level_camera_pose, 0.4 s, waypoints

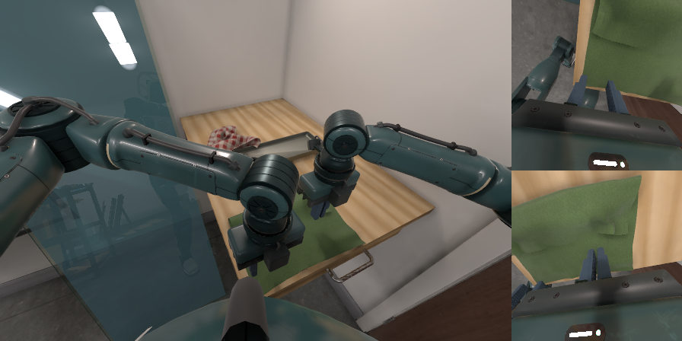R 143 379 278, 1 100 0, 91 -1 42, 5. L 16 382 163, -1 100 0, 91 1 40, 36. Base. Head -2 42. Camera 1250, 0 67 74, 100 0 0
R536595319501600500591499542005 L504595291499600500591501540036 B500500500 E500500

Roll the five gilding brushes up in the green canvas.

R525596324501600500591499541000
